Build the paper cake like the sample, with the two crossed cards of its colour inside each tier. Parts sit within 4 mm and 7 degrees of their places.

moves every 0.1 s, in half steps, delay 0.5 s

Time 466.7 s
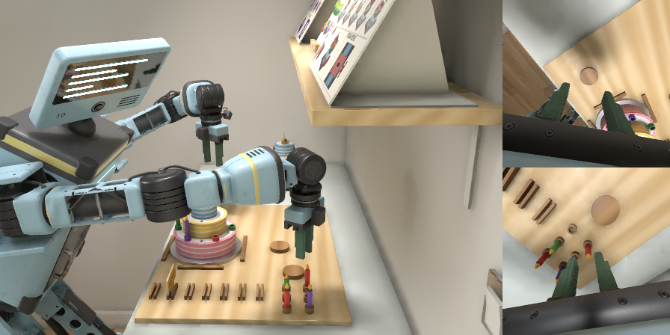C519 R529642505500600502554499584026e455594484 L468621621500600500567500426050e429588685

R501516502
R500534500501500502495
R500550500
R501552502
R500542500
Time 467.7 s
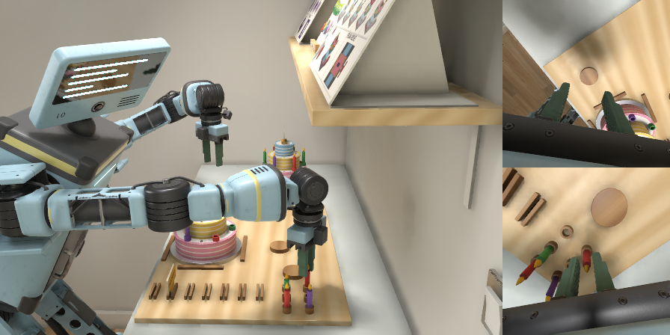C519 R530654505500600501554499584021e455600484 L468621621500600500567500426050e429588685

hold
hold
R500500500501500502497
hold
R500500500500500500500
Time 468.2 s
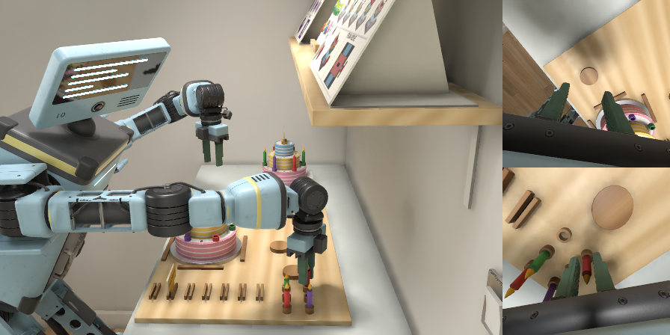C519 R530657505500600501554499584021e455601483 L468621621500600500567500426050e429588685

R500490500
R500474500
R491456509500502500500
R476440525500506500500
R457436540500510500500
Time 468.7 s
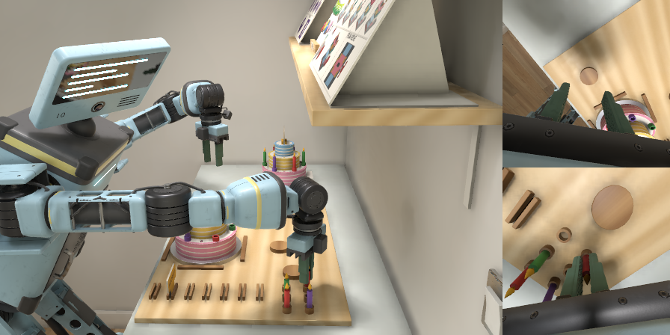C519 R530657505500600501554499584011e455601484 L468621621500600500567500426050e429588685

R440442555500512500500
R431450564500514500500
R431452569501514502500
R431452569501514502500
R431454569500514500500
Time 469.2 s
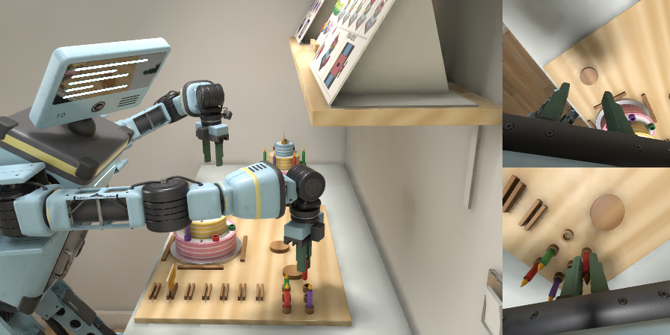C519 R526646509500600501557499582011e454594478 L468621621500600500567500426050e429588685

R430454567500514500500e491462504
R432452566501514502500
R430452567501514502500
R431454569501514502500
R431456569500514500500
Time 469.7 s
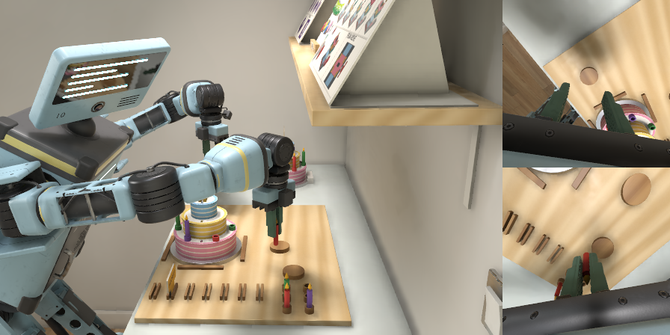C519 R508632526501600501567499574011e451585473 L468621621500600500567500426050e429588685

R429458569500514500500
R428466568501514502500
R427472570501516502500
R426486573500516500500e491470546
R425502574500514500500
